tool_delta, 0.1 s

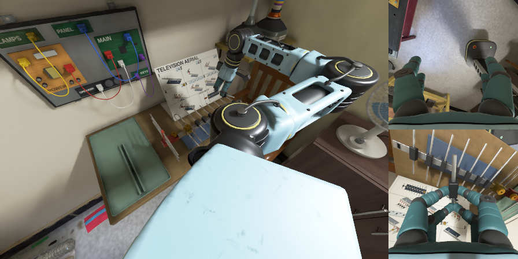R 125 397 545, -15 98 9, -52 0 -86, 9, tips 19 -12 129, 19 13 131, -19 5 129, -19 -4 129. L -410 306 -374, 0 100 0, 41 0 91, 112, tips 19 66 131, 19 -66 131, -19 -66 131, -19 66 131. Base. Head -66 52. Camera 1418, 0 79 62, 100 0 0

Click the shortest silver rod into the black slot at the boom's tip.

R535417518506499522491t500527484i500457466m500463468r500535468 L500500500500500500500 B500500500
